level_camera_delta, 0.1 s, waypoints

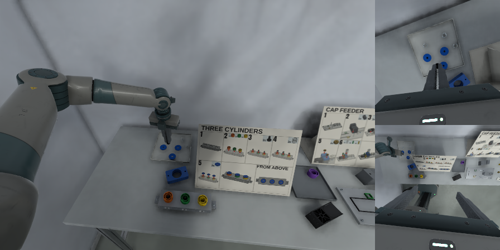R 278 -3 296, 0 100 0, 98 0 -22, 128. L -101 589 552, 2 100 9, 97 1 -26, 7. Base. Camera 702, 0 66 75, 100 0 0

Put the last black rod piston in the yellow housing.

R500501501500500500500 L575500366500500499493 B500501500
